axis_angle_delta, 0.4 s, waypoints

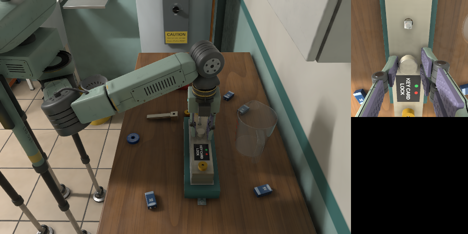R 741 -176 121, 0 0 -100, 100 9 0, 33. Base. Camera 730 -742 702, -9 73 -68, 99 10 -2

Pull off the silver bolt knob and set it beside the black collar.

position: 0.0 0.0 0.1; gripper: 1.2
